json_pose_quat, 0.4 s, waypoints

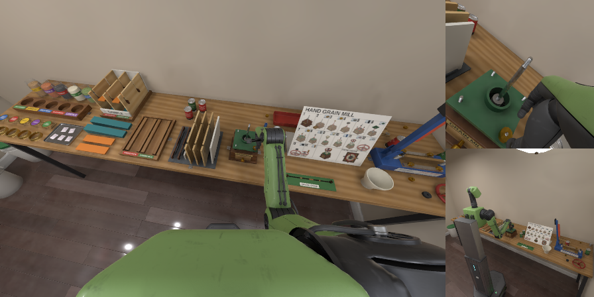R 549 -175 170, 0 0 -100, 100 -6 0, 22, tips 15 21 124, 15 72 126, 7 44 74, -10 40 66. Base. Head 0 58. Camera 119 0 803, 53 0 -85, 0 -100 0
{"arm": {"position": [0.549, -0.175, 0.170], "rotation": [0.001, 0.729, 0.684, 0.000], "gripper": 0.022, "thumb": [0.015, 0.021, 0.124], "index": [0.015, 0.072, 0.126], "middle": [0.007, 0.044, 0.074], "ring": [-0.010, 0.040, 0.066]}, "base": [0.000, 0.000, 0.000], "head": [0.000, 1.011]}

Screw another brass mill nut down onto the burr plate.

{"base": [0.000, 0.000, -0.012]}
